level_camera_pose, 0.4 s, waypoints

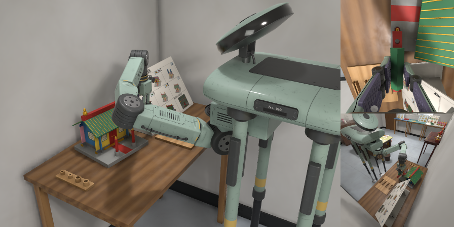R -134 718 1444, 0 100 1, -79 0 62, 23. Base. Camera 893, -1 45 89, 100 1 0
R466679611500600501421500562023 B500500500

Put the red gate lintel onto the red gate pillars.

R450678592500600500423500564020
